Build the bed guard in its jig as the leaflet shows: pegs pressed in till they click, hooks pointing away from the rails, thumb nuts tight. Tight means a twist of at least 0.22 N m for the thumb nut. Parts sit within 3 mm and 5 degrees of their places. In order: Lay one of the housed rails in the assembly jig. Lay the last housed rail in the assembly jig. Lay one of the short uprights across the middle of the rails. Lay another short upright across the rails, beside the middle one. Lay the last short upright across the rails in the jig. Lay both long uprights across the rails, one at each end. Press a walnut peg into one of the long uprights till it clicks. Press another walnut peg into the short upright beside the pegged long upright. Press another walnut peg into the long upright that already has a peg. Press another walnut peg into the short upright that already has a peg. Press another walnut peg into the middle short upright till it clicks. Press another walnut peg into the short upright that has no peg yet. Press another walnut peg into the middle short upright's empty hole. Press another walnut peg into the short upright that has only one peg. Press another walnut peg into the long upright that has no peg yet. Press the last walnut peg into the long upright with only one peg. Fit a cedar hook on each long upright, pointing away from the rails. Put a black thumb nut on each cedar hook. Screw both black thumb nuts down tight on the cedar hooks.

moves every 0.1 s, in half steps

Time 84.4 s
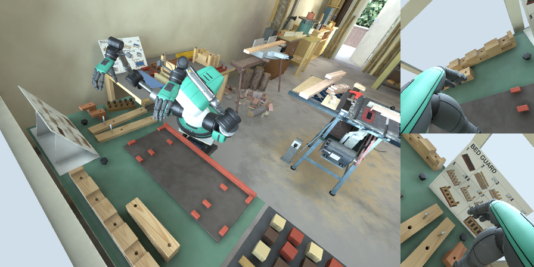C541 R392644498500600499455499411096t515488623i521606624m504606625r487607622l472604602e410665567 L478630433500600500545500589096t515512623i521394624m504394625r487393622l472396602e554632434

hold
R502492502 L502492502
R504478506498500500500e506478510 L504476506e504478508
R504460508e509456518 L504458508498500502500e508460510
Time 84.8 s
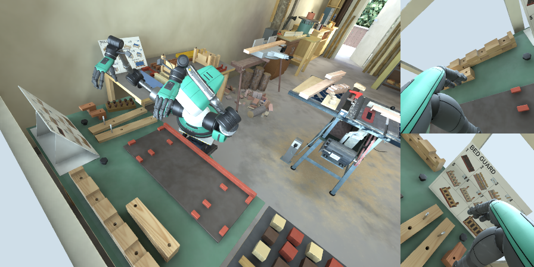C541 R392641499500600499455499411096t515488623i521606624m504606625r487607622l472604602e410663567 L478627433500600500545500589096t515512623i521394624m504394625r487393622l472396602e554631435

R506444508498500502500e513436525 L506444510e505448512
R504440506e517428525 L504440508e498452512
R502446500e515430523 L500446502e496456512
R498452498e513436521 L498452498e498458510
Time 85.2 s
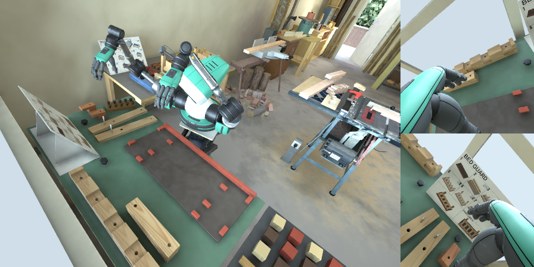C541 R393629500499600498455498411096t515488623i521606624m504606625r487607622l472604602e413649572 L479615435499600499545502589096t515512623i521394624m504394625r487393622l472396602e554621438

R498460498e509444518 L498460496e502462506
R500458498e509444518 L500460498e502462506
R500458498e511442518 L500458498e500462506
R500458498e511440516 L498460496e498462508
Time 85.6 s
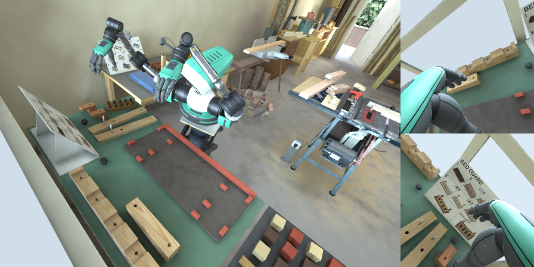C541 R393620500499600499455498411096t515488623i521606624m504606625r487607622l472604602e416636576 L479606434499600499545501589096t515512623i521394624m504394625r487393622l472396602e554612440

R498466496e509446514 L498466496e498466506
R496478494502500500500e503458512 L496478494e502474500
R496492494e500476508 L496492494502500498500e502486496
R498500496 L498502494
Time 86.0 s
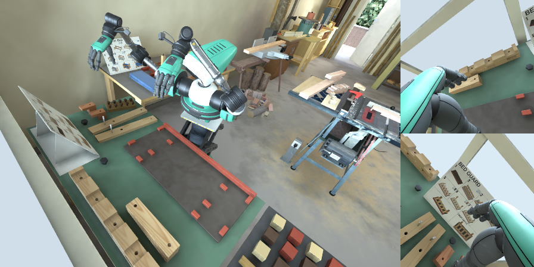C541 R392616499499600500455499411096t515488623i521606624m504606625r487607622l472604602e417627579 L478602433500600499545501589096t515512623i521394624m504394625r487393622l472396602e554607440

hold
hold
hold
hold
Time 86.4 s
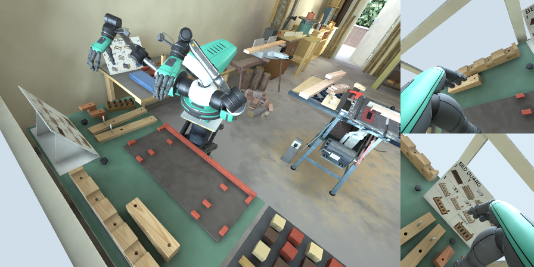C541 R392617498499600500455499411096t515488623i521606624m504606625r487607622l472604602e417627579 L478603432500600500545500589096t515512623i521394624m504394625r487393622l472396602e554607440

Lr500501500
Li501500500m501500500r500518501l500505503
Li502500500r501548490l503533506
Li502500500m502500500r502563461l507560489
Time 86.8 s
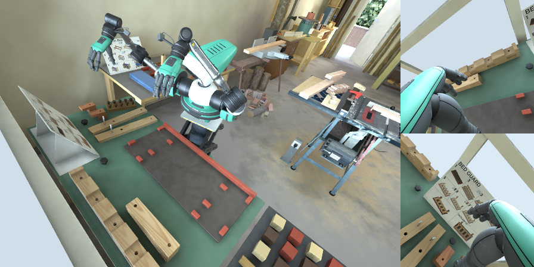C541 R392617498499600499455499411096t515488623i521606624m504606625r487607622l472604602e417627579 L478603433500600500545500589096t515512623i522395624m505394625r488428618l474417609e554607440

Lr502544449l507558460
Lr501517457l502530455
Lr501502480l500506469
Ll501498489
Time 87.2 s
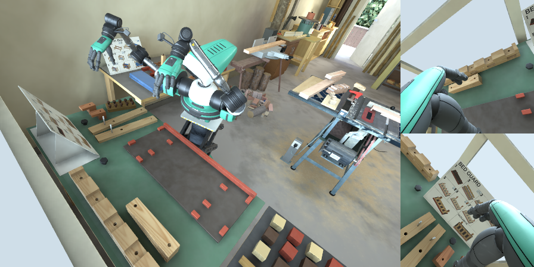C541 R392617498499600499455499411096t515488623i521606624m504606625r487607622l472604602e417627579 L478603433500600500545500589096t515512623i523394624m506394625r490460568l478461562e554607440

hold
Rr500499500 Lr500500499l501500498
Ri501500500m501500500r500482501l500495503
Ri502500500r501452490l503467506 Ll500500499
Rm502500500r502438461l507440489
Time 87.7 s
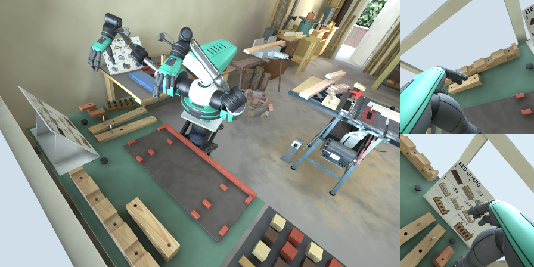C541 R392617498499600499455499411096t515488623i522605624m504606625r487595623l472601604e417627579 L478603433500600500545500589096t515512623i523394624m506394625r490460566l479461560e554607440

Ri502500500r502456449l507442460
Rr501482461l502470454
Rr501498480l500495471
Rl501502489
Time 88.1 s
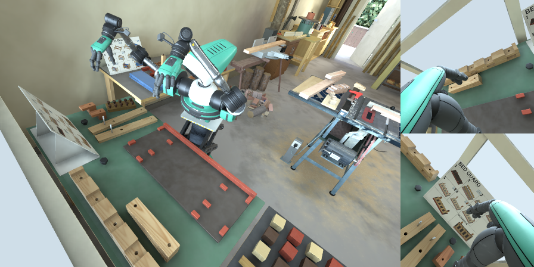C541 R392617498499600499455499411096t515488623i524605624m506606625r490540571l478539564e417627579 L478603433500600500545500589096t515512623i523394624m506394625r490460566l479461560e554607440

Rr500500495l501500496
R498500500500500498500r500500498l501500498
R494506500498498498500l500500499
R486514499498496496500e496514500
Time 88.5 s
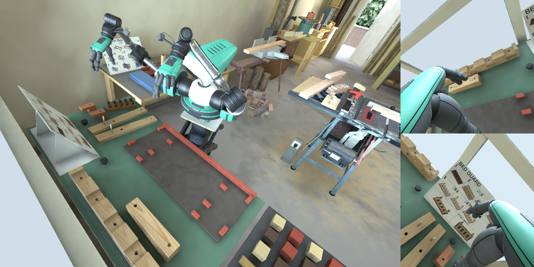C541 R392617498500600499455499411096t515488623i524605624m506606625r490540566l479539560e416628579 L478603433500600500545500589096t515512623i523394624m506394625r490460566l479461560e554607440

R480524499496492494500e494522502
R472534497496488492500e492528500
R470544493494486492500e488538498
R467556485492482492500e484544491
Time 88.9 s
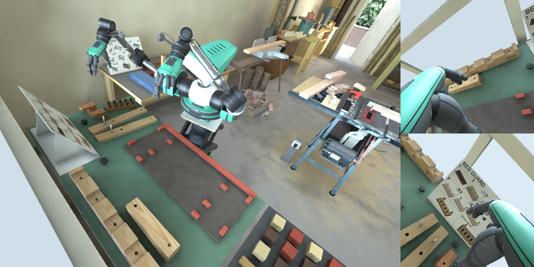C541 R387624497505600496462499408096t515488623i524605624m506606625r490540566l478539560e415634578 L478603433500600500545500589096t515512623i523394624m506394625r490460566l479461560e554607440

R467562477490478492500e483548487
R469570465490474490500e481552479
R476576451490472492500e479552469
R487582435490468494500e478554461
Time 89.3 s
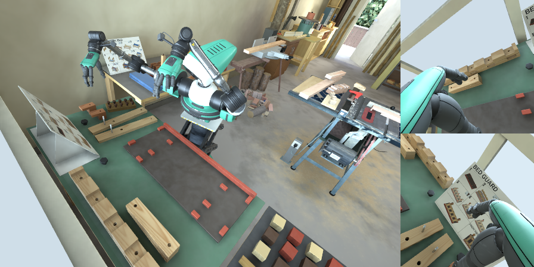C541 R381636492512599492476495403096t515488623i524605624m506606625r490540566l478539560e411644574 L478603433500600500545500589096t515512623i523394624m506394625r490460566l479461560e554607440

R497582422488464496500e478554451
R508576410488460500500e480544443
R520576399488458502500e481536433
R533566389488458505500e485526431
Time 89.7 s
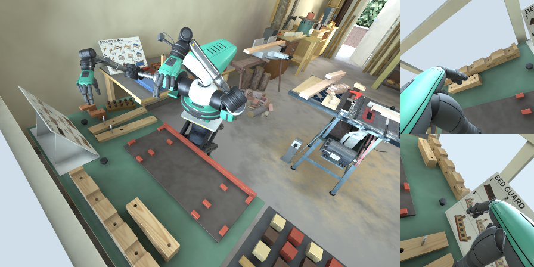C541 R381652475517598488502488401096t515488623i524605624m506606625r490540566l478539560e407654562 L478603433500600500545500589096t515512623i523394624m506394625r490460566l479461560e554607440

R547562386490458510500e487518425
R555552386489458514500e491508424
R561544390489458518500e495500424
R564536397491460520500e499490426
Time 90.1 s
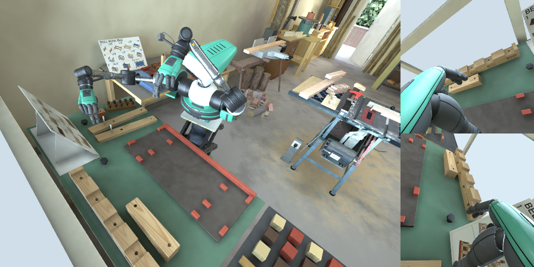C541 R392665449513598486537482409096t515488623i524605624m506606625r490540566l478539560e405656546 L478603433500600500545500589096t515512623i523394624m506394625r490460566l479461560e554607440

R564532407491462524500e501484430
R560526416493464524500e505480436
R553520426493468524500e506476442
R547516438495472524500e508474448 L500498502
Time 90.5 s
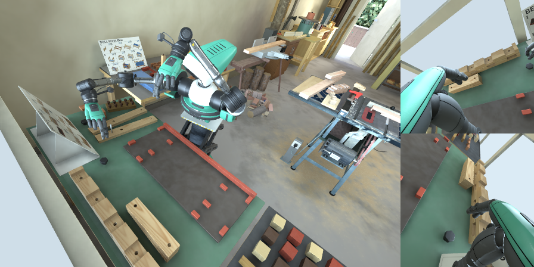C541 R404671431501599484561487422096t515488623i524605624m506606625r490540566l478539560e406652532 L478603433500600500545500589096t515512623i523394624m506394625r490460566l479461560e554607440

R538510450495476524500e510476460
R530506459495480520500e509476466
R523504469495484516500e507478474
R517504477498488512500e507484480
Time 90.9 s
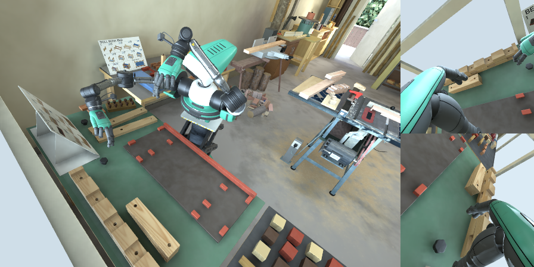C541 R409673422490598480573494432096t515488623i524605624m506606625r490540566l478539560e408647524 L478603433500600500545500589096t515512623i523394624m506394625r490460566l479461560e554607440

R509502486500492510500e504490488
R504498494
hold
hold
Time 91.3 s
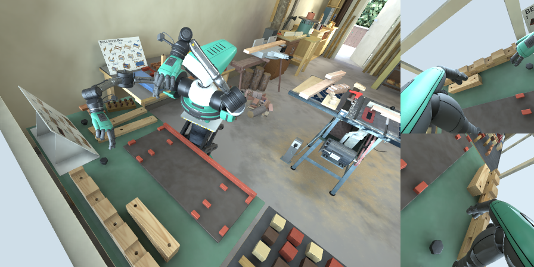C541 R411673420486597480576498435096t515488623i524605624m506606625r490540566l478539560e408645522 L478603433500600500545500589096t515512623i523394624m506394625r490460566l479461560e554607440

hold
R500500498 L502502498
R500504488498496500500 L504508490498506500500e518500493
R503508472496492502500t500503501i500495501m500497500 L507518478496512500500t500497501i501505501m500503500e535502485
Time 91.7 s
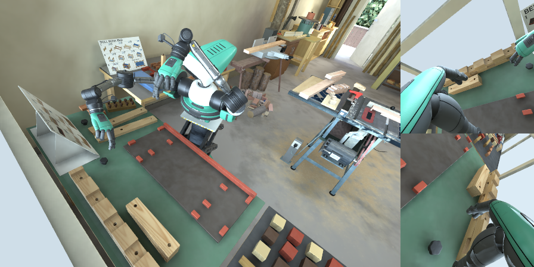C541 R411673419486597479577497436096t515488623i524605624m506606625r490540566l478539560e409645522 L478603432500600499546501589096t515512623i523394624m506394625r490460566l479461560e555607440

R506512450494486506500t500505501m500495500 L516534461494522500500t500495501m500505500e555506476
R507516430492480510500m500495500 L520550445494530498500m500505500e564526465
R507522418492478510500t500509502i500495501m500495500r500500499l500500499 L525560433492534498500t500491502i500505501m500505500r500500499l500500499e564546457
R507520420492478510500t500501500i500501500m500499500r501500500 L525562429492538498500t500499500i499500500m500501500r500500499l501500500e558558456
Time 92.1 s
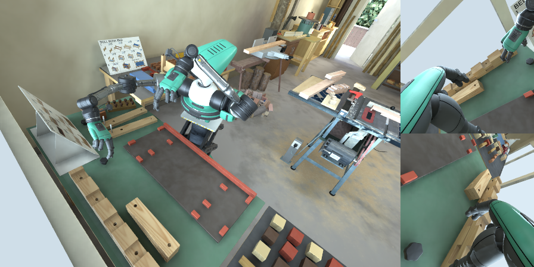C541 R412677403484595471585498448089t515495625i524598626m506600625r490540566l478539560e415646508 L483614420501600493565504576089t515505625i524401626m506400625r490460566l479461559e567612433

R506516440494482508500t500499500i500501500r500500501 L525564429492538498500t500501500i500499500r500499500l501500500e558560462
R504510462496488506500r500500501 L525564431490538498500r500500501l500500501
R501502482 L523562433490538498500i500499500
R500498494498498502500 L523562433490538498500
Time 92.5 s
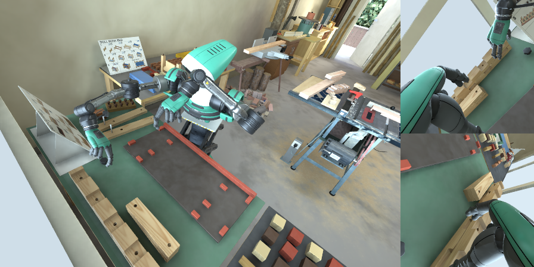C541 R413679396484593468589500454093t515493624i524600626m506601625r490540566l478539559e422646497 L487627405501599486583507555093t515507624i524399625m506399625r490460566l479461560e578624426

L525562431492538498500
L525564431490538498500
R500500500 L525564429490538498500
L525564431490538498500
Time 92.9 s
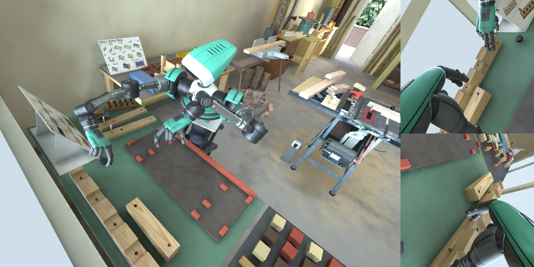C541 R413679396483593468589500455093t515493624i524600626m506601625r490540566l478539559e422646497 L492641391499598480595507530093t515507624i524399626m506399625r490460567l479461560e586636424

L525562429490538498500
L525562431490538498500
L525564429490538498500
L525564429490538498500
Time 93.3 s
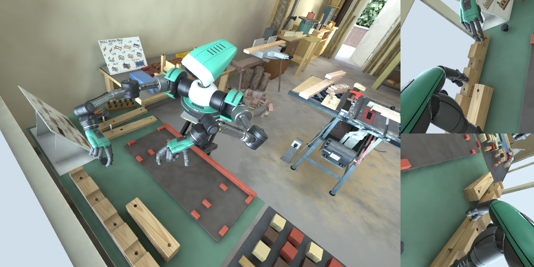C541 R413679396483593468589500455093t515493624i524600626m506601625r490540566l478539559e422646497 L497654376494596474600507503093t515507624i524399626m506399625r490460567l479461560e589644423

L525564429490538498500
L525564431490538498500
L525562431490538498500
L525562429488538498500
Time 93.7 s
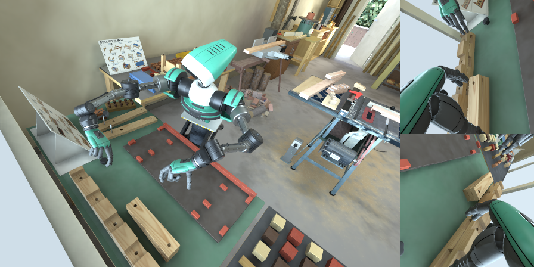C541 R413679396483593468589500455093t515493624i524600626m506601625r490540566l478539559e422646497 L502667361489595471597504476093t515507624i524399626m506399625r490460567l479461560e585650422

L525560431488538498500
L523554437490534498500
L516542453492526498500
L511528468494518498500
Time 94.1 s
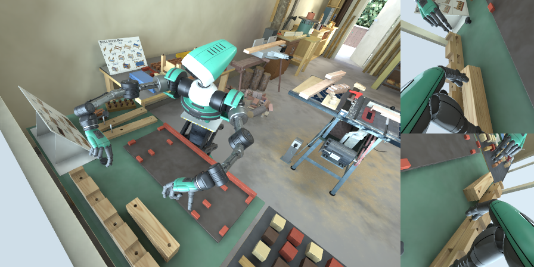C541 R413679396483593468589500455093t515493624i524600626m506601625r490540566l478539559e422646497 L506677350483594469590501456093t515507624i524399626m506399625r490460567l479461560e573650422

L507512484
hold
hold
hold
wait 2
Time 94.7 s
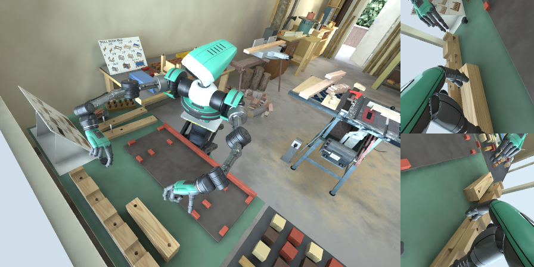C541 R413679396483593468589500455093t515493624i524600626m506601625r490540566l478539559e422646497 L507678348483593468588500453093t515507624i524399626m506399625r490460567l479461560e570649422

B503505497
B508513492
B515523485
B520532480
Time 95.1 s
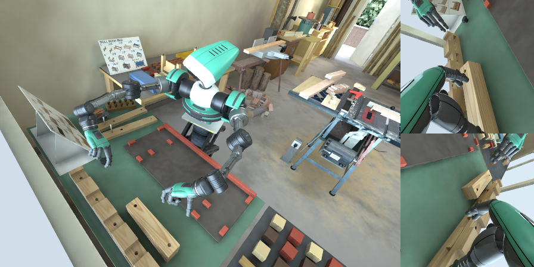C541 R412679394483593468588500452093t515493624i524600626m506601625r490540566l478539559e424646495 L505678343482593468587500451093t515507624i524399626m506399625r490460567l479461560e570649416

B525540474
B529546470
B533550467
B535553465
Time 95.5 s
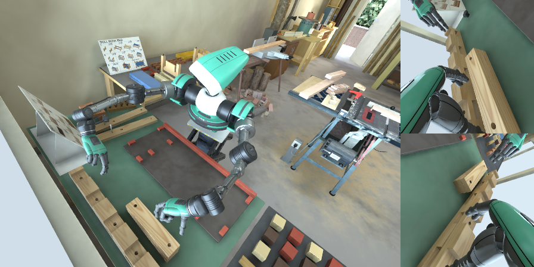C541 R412679386480593469584500446093t515493624i524600626m506601625r490540566l478539559e432646485 L501678329480593470583500444093t515507624i524399626m506399625r490460567l479461560e571649395

B536554464
B535554465
B533551467
B530547470
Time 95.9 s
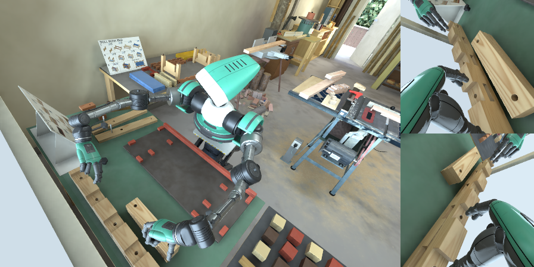C541 R410679375477593472578500437093t515493624i524600626m506601625r490540566l478539559e440646473 L492679308476593473576500436093t515507624i524399626m506399625r490460567l479461560e569649370

B526540474
B521533479
B515524485
B509515491
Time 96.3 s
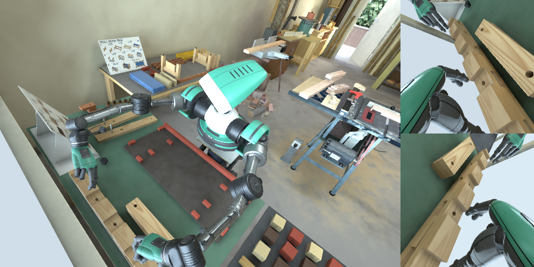C541 R409680369476593473574500433093t515493624i524600626m506601625r490540566l478539559e444646465 L487679299475593474573500432093t515507624i524399626m506399625r490460567l479461560e567649354

hold
hold
hold
hold
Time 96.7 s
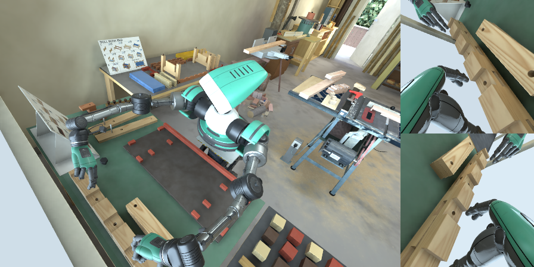C541 R408679370475593473574500432093t515493624i524600626m506601625r490540566l478539559e445646464 L486678298475593474573500431093t515507624i524399626m506399625r490460567l479461560e566649352

hold
hold
hold
hold
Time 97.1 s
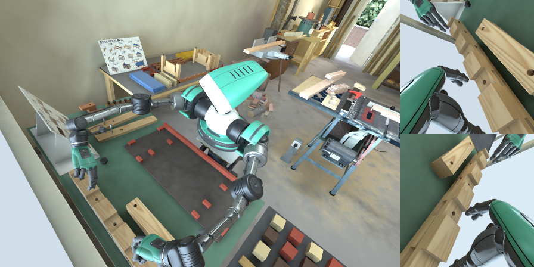C541 R409679369475593473574500432093t515493624i524600626m506601625r490540566l478539559e445646464 L486678298475593474573500431093t515507624i524399626m506399625r490460567l479461560e567649352

R504512504 L506512504
R508528504 L510530504
R508542506498500498500 L514546503
R504544502 L510550500
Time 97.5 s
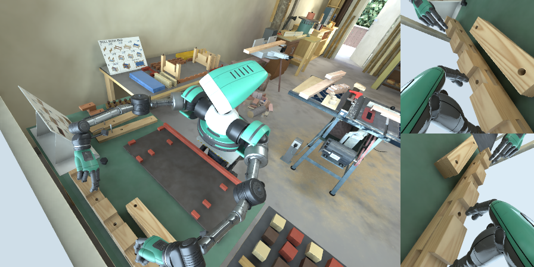C541 R410685370476593473574499432093t515493624i524600626m506601625r490540566l478539559e443649467 L488685298475593474573500431093t515507624i524399626m506399625r490460567l479461560e571653351

R498542500 L504546498
R496534494t500503500i500498500m500497500 L496538496t500497500i500502500m500503500
R496524494t500508500i500492500m500492500 L494528494500498500500t500492500i500508500m500508500
R496518496t500512500i500489500m500488500 L494518494t500488500i500511500m500512500
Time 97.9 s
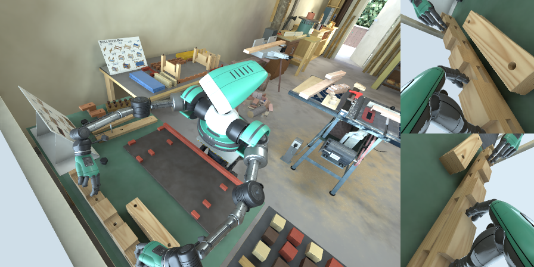C541 R409692369476593472574499433086t515496625i524597626m506598625r490540566l478539559e444653466 L488692298475593474573500431086t515504625i524403626m506403625r490460567l479461560e571657351

R498508498t500504500i500499500m500498500r500500499 L498508496t500497500i500501500m500502500r500500499l500500499
Rt500517501i499494501m500493500r500500498l501500499 Lt500485501i500504501m500506500r500500498l500500498
R498502500t501533499i499486501m500486499r500500497l501500497 L500502500t501468500i499513502m500513499r500500497l501500497
Rt502543495i499479500m500479497r500500497 Lt502457496i499520501m500520498r500500497
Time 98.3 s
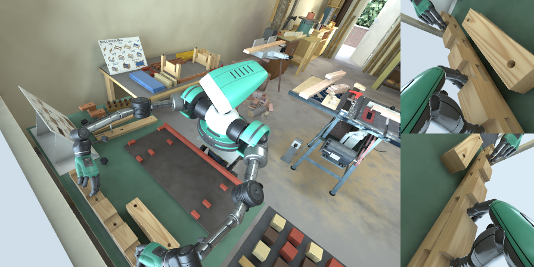C541 R409692369476593472574499432077t515502625i524594626m506594625r490540565l479539558e444653465 L488693297475593473573500432077t515499625i524407626m506407625r490460565l478461558e570657351

Rr500500497l501500497 Lr500500497l501499497
Rt503543494i499478500m500478497r500500497 Lt503457494i499521499m500522497r500500497
R500500500r500500497l501501498 L498500502r500500497l501500498
R500492500r500500497l500500498 L500494502r500500497l500500498
R502482502t502543493r500500497l500500498 L502482504i499519500m499521497l500500498
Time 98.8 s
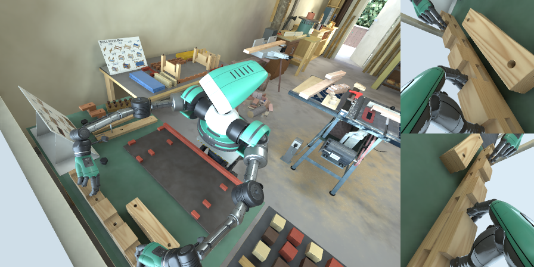C541 R409692369476593473574499432076t516502625i524593626m507593625r490540560l479540554e444653465 L488693297476593473573500432076t515498625i524408626m506408625r490460560l479460555e570657351

R511464514 L509464516r500499497l500500498
R525450529m499478497r500501498l500501498 L521448531
R542452550e475484579 L538450552i498520500l500499498e583506483
R553466564e474486595 L549462568
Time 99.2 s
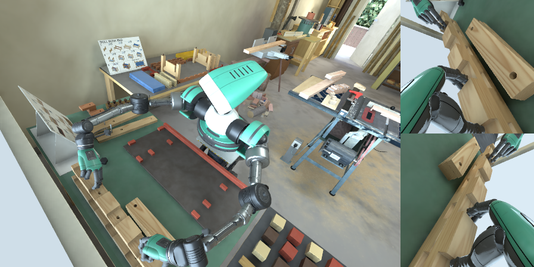C541 R411686372476593473574499432076t515502625i524593626m507593625r491540558l479540552e441651475 L490686301476593473573499432076t516498625i524408626m506408625r490459558l479460553e580658349

R561482575r499501499l500501499 L557480578t502457494r499499499
R565492577502498500500 L559488581
R565496579 L561494583
R565498579r500501499 L561496583r500499499l500499499
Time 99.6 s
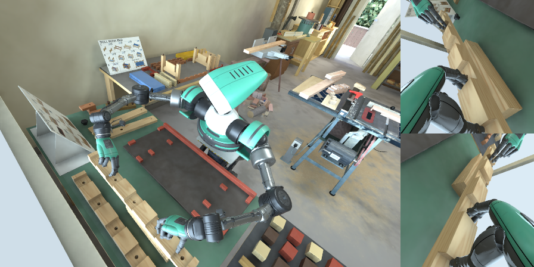C541 R425683390475593473574500433076t516502625i524592626m506592625r490541557l478541551e438651496 L503683318476593472573499432076t515498625i523408626m506408625r490459557l478459551e601661348

R565500579 L561500583e589494518
R565506579 L561504583
R563510579 L561510583
R563516577 L559514583
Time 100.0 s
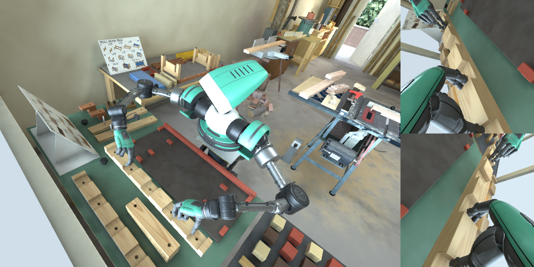C541 R437684406475593472574500433076t516501625i524592626m506592625r490542556l478541551e440651514 L516684334475593472573499432076t515499625i523408626m506408625r490458556l478458551e620659353

R561518577 L559516581
R563518577 L559516579
R561516575 L557516576
R555516568 L553514572
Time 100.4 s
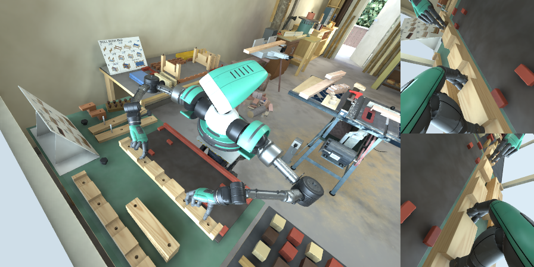C541 R448687420475593473574500433076t516501625i524592626m506592625r490542556l478541551e447651531 L526688348475593472573499432076t515499625i523408626m506408625r490458556l478458551e636654361

R542512552 L540510556
R529508533 L526506537
R513504515 L511502516
R506502504
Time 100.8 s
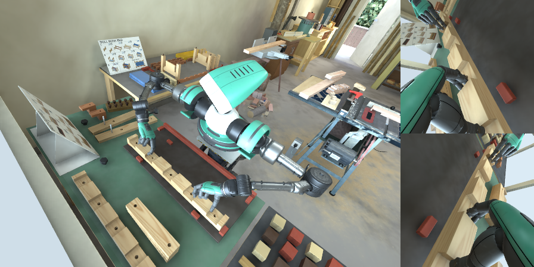C541 R456690430475593473574500433076t516501625i524592626m506592625r490542556l478541551e452650539 L534690359476593472573499432076t516499625i523408626m506408625r490458556l478458551e643648368

L498498500
hold
hold
R502504502 L500500504
R504510506 L500506506
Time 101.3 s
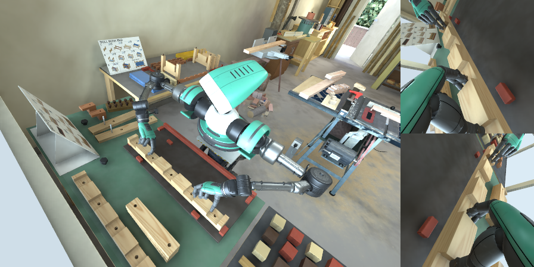C541 R456690430476593473574500433076t516501625i524592626m506592625r490542556l478541551e453650540 L534691359476593473573499432076t515499625i523408626m506408625r490458556l478458551e643648368

R504516506498500500500 L500512504498500500500
R502520502 L498518502
R502520498 L498518500500500502500
R500518498 L498518500
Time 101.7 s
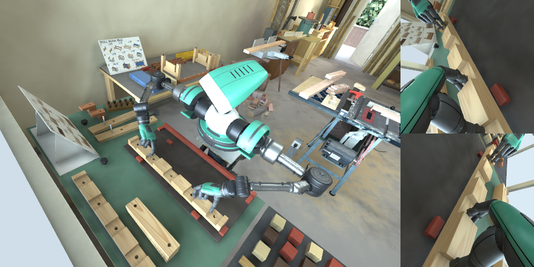C541 R456695431476593472574499433076t516501625i524592626m506592625r490542556l478541551e454650541 L534694360476593472573498432076t516499625i523408626m506408625r490458556l478458551e644648368

R502516498 L498514498
R502518498 L498514500t501457494i499519500m500520497r500499500
R502518498 L498516500
R500514498 L498514500
